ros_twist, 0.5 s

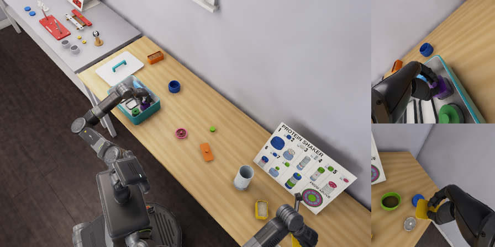R 657 -399 259, 0 -2 -100, 68 -73 2, 10, tips 15 32 124, 24 55 126, 6 59 126, -10 43 56, -22 42 51. L 271 632 73, 1 1 -100, -92 -39 -1, 9, tips 16 -33 124, 25 -57 125, 7 -58 125, -10 -43 56, -22 -42 51. Base. Camera 145 -409 1435, 19 50 -84, 93 -36 0

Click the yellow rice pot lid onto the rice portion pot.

right_twist: {linear: {x: -0.008, y: 0.127, z: -0.085}, angular: {x: 0.00, y: 0.00, z: 0.00}}
right_gripper: {position: 0.000}
right_thumb: {thumb_x: 0.000, thumb_y: 0.000, thumb_z: 0.000}
right_index: {index_x: 0.000, index_y: 0.000, index_z: 0.000}
right_middle: {middle_x: 0.000, middle_y: 0.000, middle_z: 0.000}
right_ring: {ring_x: 0.000, ring_y: 0.000, ring_z: 0.000}
right_little: {little_x: 0.000, little_y: 0.000, little_z: 0.000}
left_twist: {linear: {x: 0.001, y: 0.001, z: 0.034}, angular: {x: 0.00, y: 0.00, z: 0.00}}
left_gripper: {position: 0.015}
left_thumb: {thumb_x: -0.001, thumb_y: 0.030, thumb_z: 0.008}
left_index: {index_x: 0.003, index_y: -0.017, index_z: 0.005}
left_middle: {middle_x: 0.001, middle_y: -0.017, middle_z: 0.005}
left_ring: {ring_x: 0.000, ring_y: 0.000, ring_z: 0.000}
left_little: {little_x: 0.000, little_y: 0.000, little_z: 0.000}
cmd_vel: {linear: {x: 0.000, y: 0.000}, angular: {z: 0.000}}
